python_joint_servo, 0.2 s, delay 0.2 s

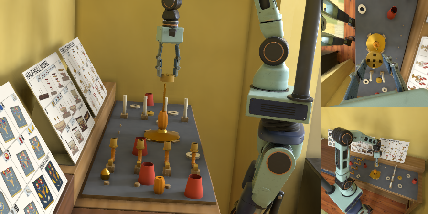R joints 1 14 -3 115 1 52 49, 442 -24 1083, -1 1 -100, 81 59 0, 57. Torso joints 439. Base. Camera 8 1759 1418, 24 -94 -26, -96 -26 6
arm.servo_j([0.022, 0.245, -0.048, 2.000, 0.026, 0.907, 0.858])
arm.gripper.move(0.057)
torso.move(0.439)
base.move(0.000, 0.000, 0.000)

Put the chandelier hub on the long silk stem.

arm.servo_j([-0.042, 0.238, -0.031, 1.998, 0.005, 0.918, 0.968])
arm.gripper.move(0.048)
